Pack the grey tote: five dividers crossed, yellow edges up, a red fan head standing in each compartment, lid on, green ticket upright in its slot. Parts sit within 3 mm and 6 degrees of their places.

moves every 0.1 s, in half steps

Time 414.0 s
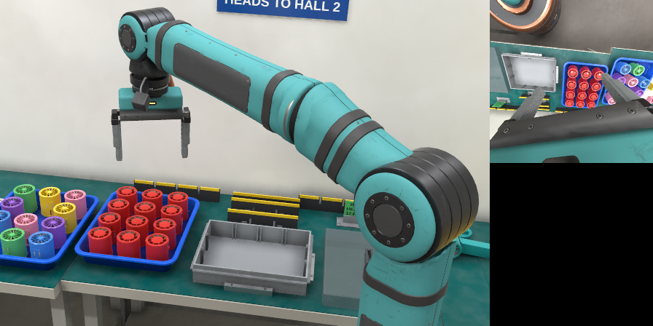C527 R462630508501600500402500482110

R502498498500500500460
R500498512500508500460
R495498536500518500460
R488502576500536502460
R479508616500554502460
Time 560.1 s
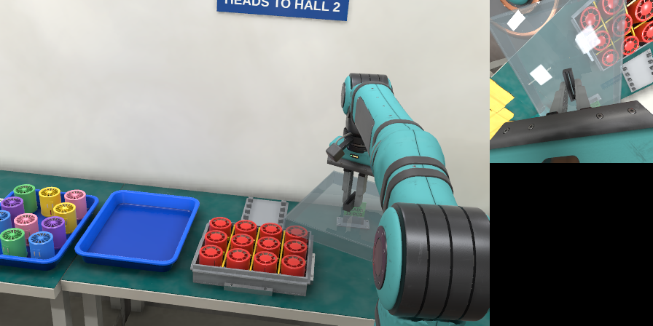C527 R559658523500600500418500557015

R374478509500584502500
R370492509500584502500
R372508509500584502500
R374524509500584502500
R382546509500584502500
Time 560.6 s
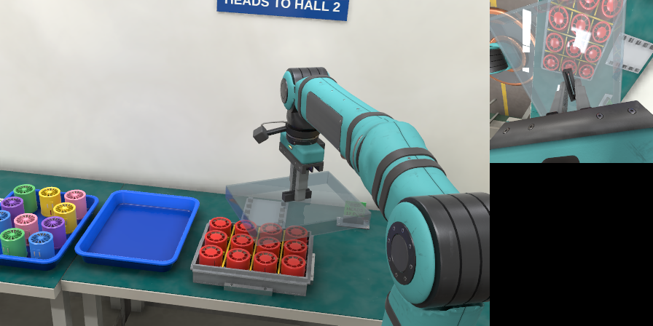C527 R531659525501600500471500596015

R392566508500582502500
R408584506500568502500
R426594506500550502500
R454570503500528502500
R480540500
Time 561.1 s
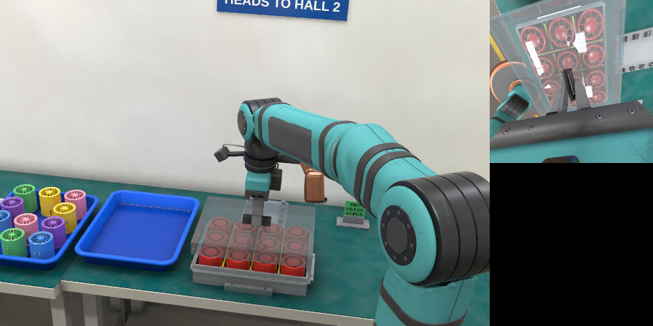C527 R513676527500600500514500599015

R496526498
R502532498
R502528498
hold
hold
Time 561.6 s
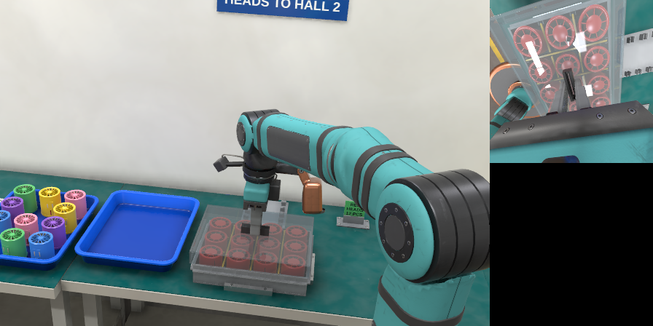C527 R513681527500600500514500599015

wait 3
R502498498
R502502498
R502508498
R502512498
R500514498
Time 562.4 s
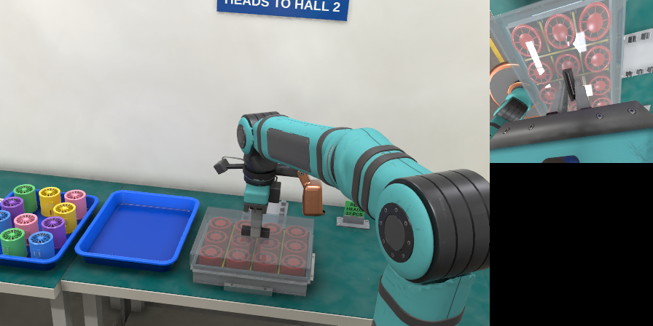C527 R514682527500600500514500599015

R500514498
R500512498
hold
hold
R500496498500500500500
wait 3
R502498498500500500520
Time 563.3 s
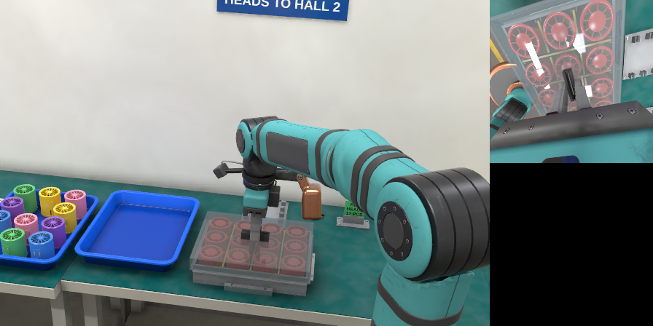C527 R513685526501600500514500599015

hold
hold
hold
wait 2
R500480500
R504460504
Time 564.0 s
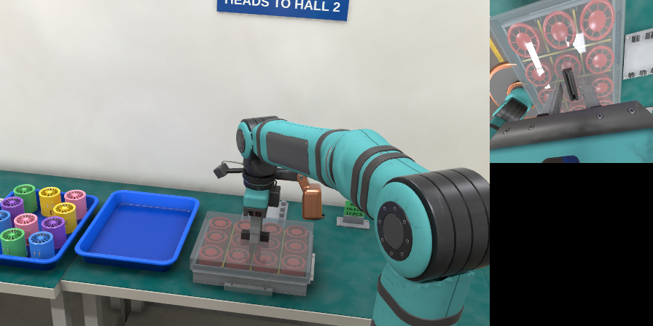C527 R514684526501600499514500599035

R528444519
R559442541502500502487
R589460564
R608480578500502500500
R616496586
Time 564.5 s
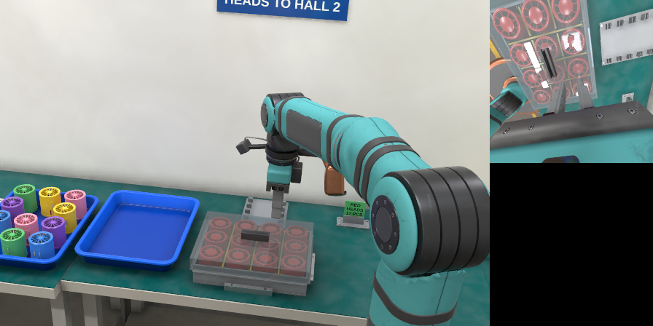C527 R527674536499600500514500599022

R620500589
R620500587
R622498587
R622500587502502498500
R620504589
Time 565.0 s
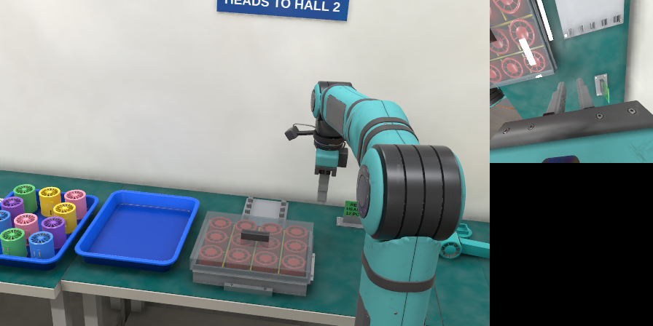C527 R554675556499600499515501599022

R618512587
R612522584
R587532562
R555536541
R524526517
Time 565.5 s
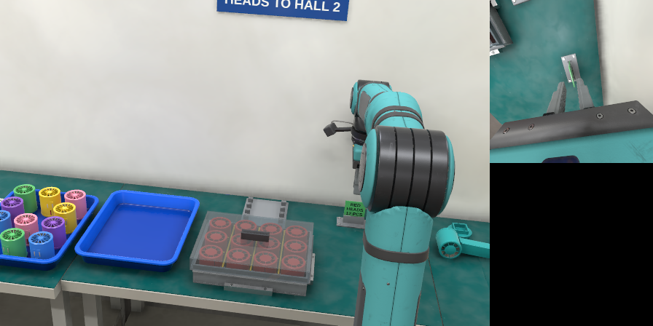C527 R576680573499600500515500599022

hold
hold
R498498498500502500500
hold
hold
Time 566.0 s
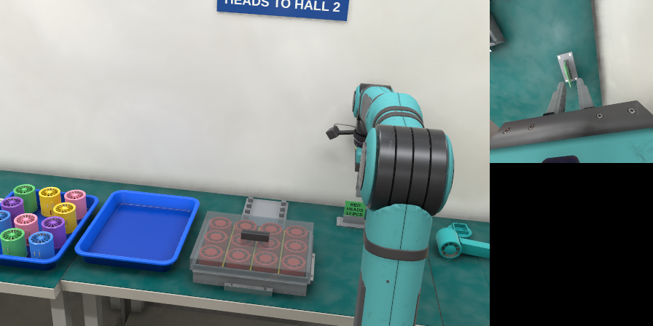C527 R578682574500600500516500599022

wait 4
R498496496
hold
hold
R498498498
hold
R494504496
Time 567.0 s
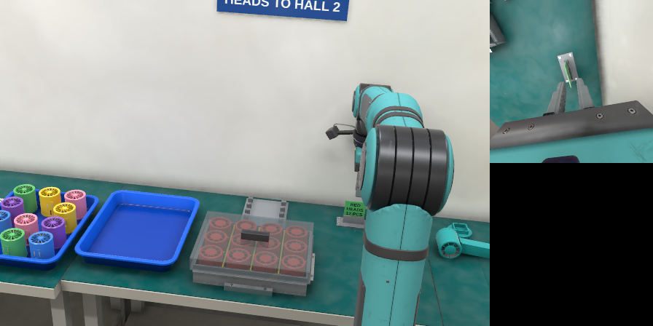C527 R577682574500600500516500599022

R490516492500498500500
R486530488500496500500
R490540490
R496540496
R500534498
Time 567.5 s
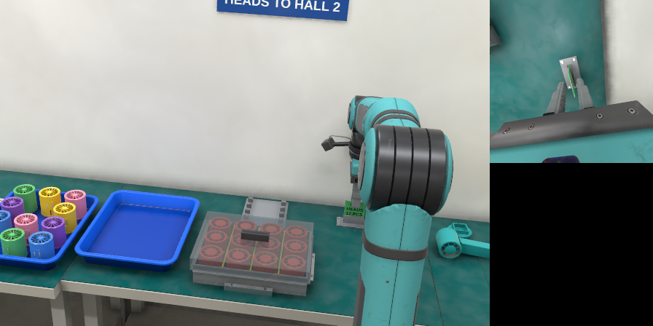C527 R575689572500600500515500599022

R500522498
hold
hold
hold
R500498498500500500478
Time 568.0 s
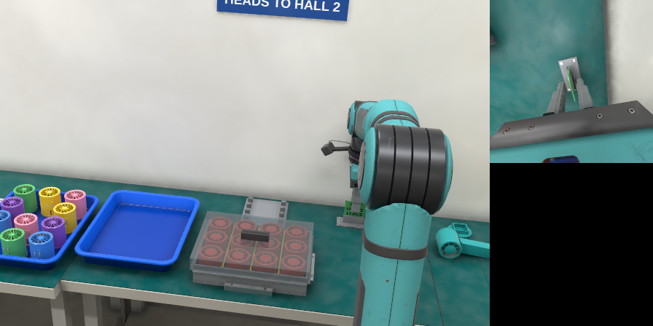C527 R575692572500600500515500599020

hold
hold
hold
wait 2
R498474498
R498446498
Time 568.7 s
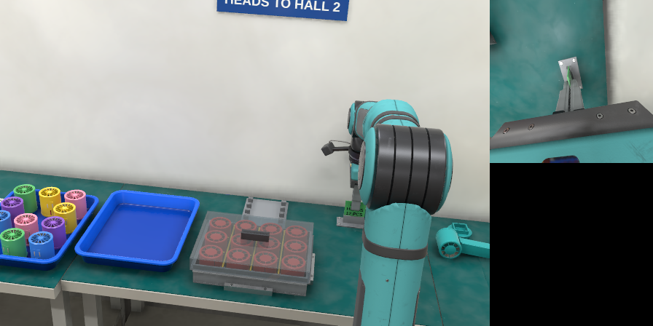C527 R576691572500600500514500599001

R494400494
R486374488
R451384463
R415416436
R384456412
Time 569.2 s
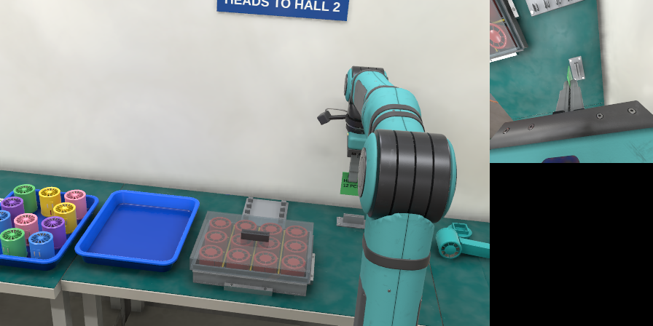C527 R568669567500600500515500599001

R374480405
R370494403
R370500401
R370500401
R370500401500498502500
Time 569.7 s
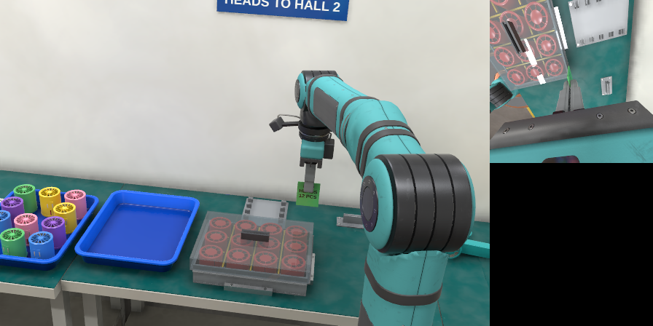C527 R540667546501600500515500599001

R370500403
R376504407
R402512424
R433520447
R465516473
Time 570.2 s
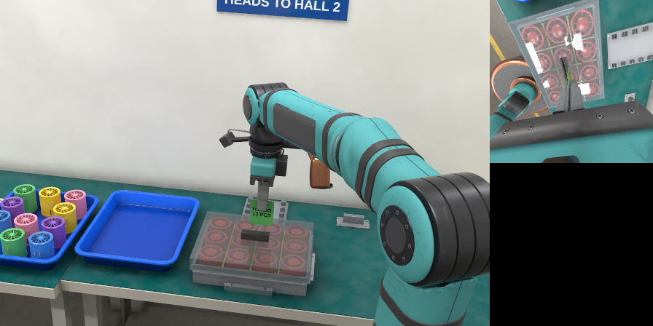C527 R515668528501600500514499599001

R486508488
hold
hold
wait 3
R502500500
hold
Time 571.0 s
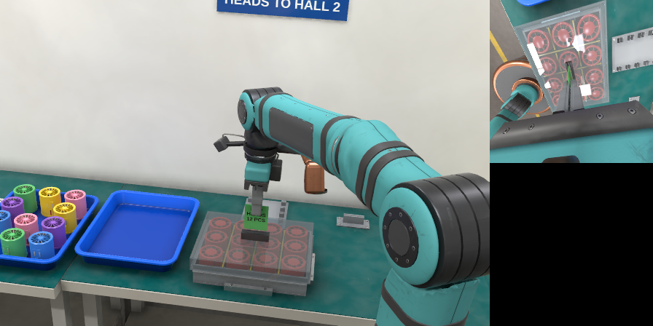C527 R513670526500600500514500599001

hold
hold
R502500498
R502502496
R502510496
R502518498
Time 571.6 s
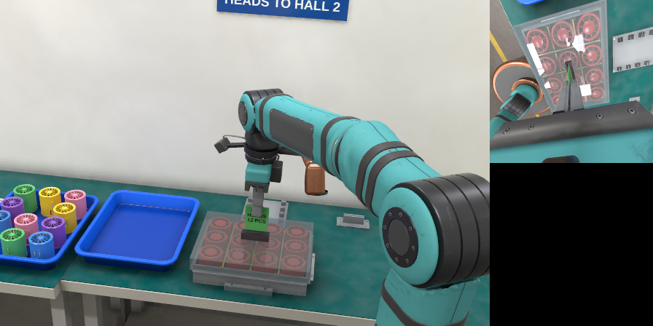C527 R514671526500600500514500599001

R502522498
R502522498
R500516498
R500512498
hold
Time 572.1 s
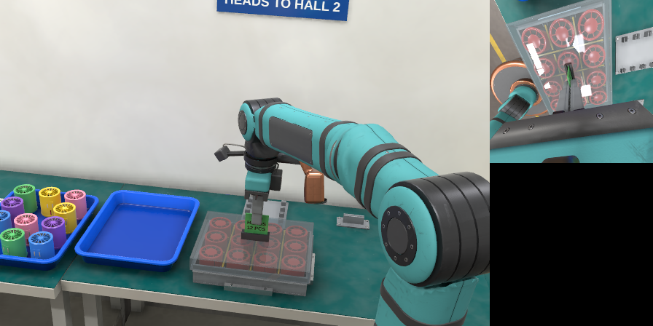C527 R514675526500600500514500599001

hold
hold
R502500498500500500521
hold
hold
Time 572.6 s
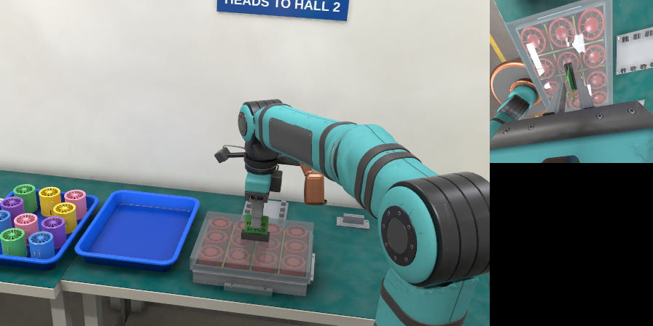C527 R514676526500600500514500599022

hold
hold
hold
R500478498
R500454498
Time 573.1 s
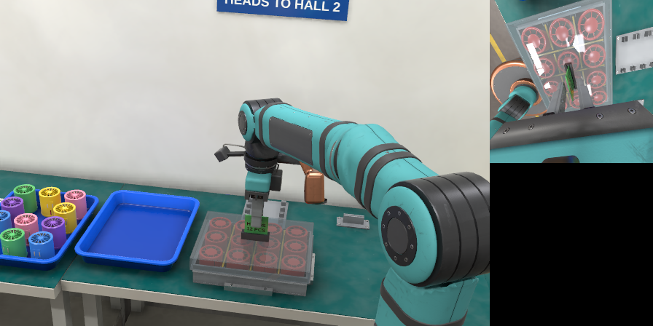C527 R514674526500600500514500599022

R500416496
R500392490500500500538
R497388468
R493402446
R493436434
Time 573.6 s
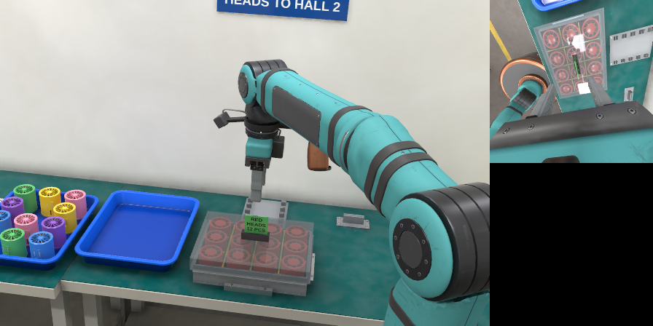C527 R513652520500600500514500599060

R493470440
R495494462
R498500482
hold
hold
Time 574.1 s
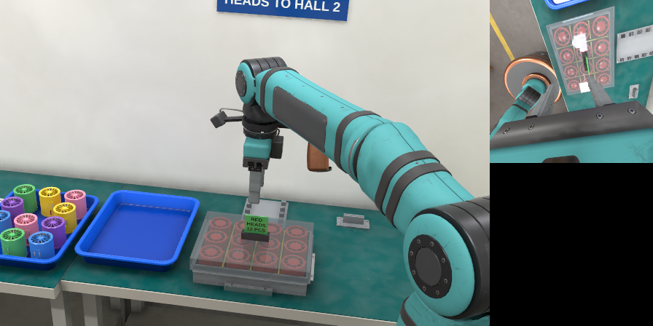C527 R512651514500600500514500599060

hold
hold
hold
hold
hold
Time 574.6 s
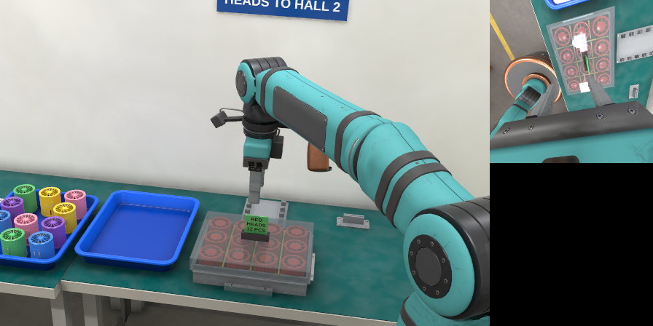C527 R512651514500600500514500599060

done
